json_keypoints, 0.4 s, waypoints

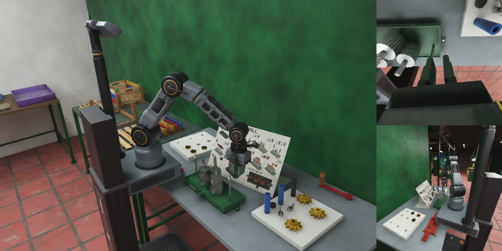R 322 -381 196, -1 1 -100, 23 -97 -1, 19. Base. Camera -403 -1252 918, 45 80 -40, 85 -51 -7
{"arm": {"points": [322.9, -382.5, 315.5, 317.5, -362.3, 195.8, 326.4, -400.1, 195.3]}, "base": [0.0, 0.0, 0.000]}

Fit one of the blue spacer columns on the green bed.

{"arm": {"points": [375.9, -502.5, 271.2, 373.8, -474.0, 151.2, 377.4, -530.8, 151.1]}, "base": [-0.1, 0.0, 0.000]}
